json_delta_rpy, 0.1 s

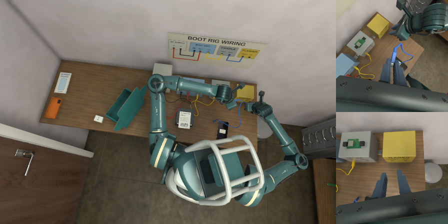R 553 -163 164, 48 24 -84, 45 -89 1, 25. L 425 -28 364, 32 -38 -87, -77 -64 0, 8. Base. Camera -56 150 1322, 29 12 -95, 38 -93 0

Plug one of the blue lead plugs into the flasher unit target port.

{"left": {"position": {"x": 6.7, "y": -12.3, "z": -16.8}, "rotation": {"roll": -0.2, "pitch": 0.0, "yaw": -0.7}, "grip": 0.00}}
